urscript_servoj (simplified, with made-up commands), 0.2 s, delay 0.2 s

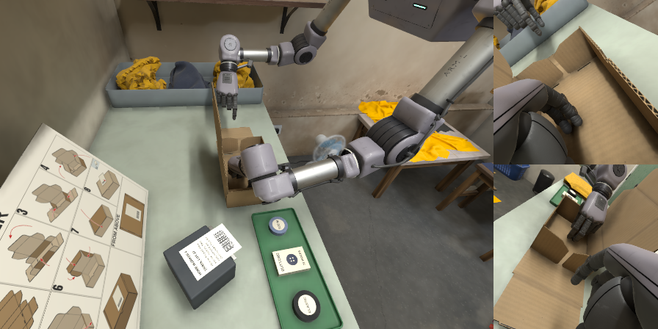R joints 10 21 80 -119 84 98, 448 -208 91, 1 7 -100, 23 97 7, 50, tips 15 2 124, 25 91 125, 5 44 75, -11 40 66, -27 38 60. L joints 17 3 63 -139 82 85, 468 94 17, 0 -1 -100, -3 100 -1, 54, tips 14 -12 124, 24 -81 126, 5 -81 125, -11 -40 66, -27 -38 60. Torso joints 531. Base. Camera 628 547 566, -23 -68 -70, -96 26 7
right: servoj([0.1704, 0.3643, 1.4042, -2.0771, 1.4690, 1.7154])
right: rq_move(122)
right: set_thumb([0.015, 0.002, 0.124])
right: set_index([0.025, 0.091, 0.125])
right: set_middle([0.005, 0.044, 0.075])
right: set_ring([-0.011, 0.040, 0.066])
right: set_little([-0.027, 0.038, 0.060])
left: servoj([0.3041, 0.0488, 1.0999, -2.4346, 1.4338, 1.4754])
left: rq_move(112)
left: set_thumb([0.014, -0.012, 0.124])
left: set_index([0.024, -0.081, 0.126])
left: set_middle([0.005, -0.081, 0.125])
left: set_ring([-0.011, -0.040, 0.066])
left: set_little([-0.027, -0.038, 0.060])
set_torso([0.531])
set_base([0.000, 0.000, 0.0000])

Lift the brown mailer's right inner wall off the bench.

right: servoj([0.1634, 0.3222, 1.3369, -2.1182, 1.4148, 1.6616])
right: rq_move(172)
right: set_thumb([0.015, 0.015, 0.115])
right: set_index([0.024, 0.080, 0.119])
left: servoj([0.3045, 0.0467, 1.0490, -2.4365, 1.3979, 1.4425])
left: rq_move(116)
left: set_thumb([0.011, -0.016, 0.124])
left: set_index([0.024, -0.083, 0.126])
left: set_middle([0.005, -0.085, 0.127])
left: set_little([-0.027, -0.038, 0.059])
set_torso([0.530])
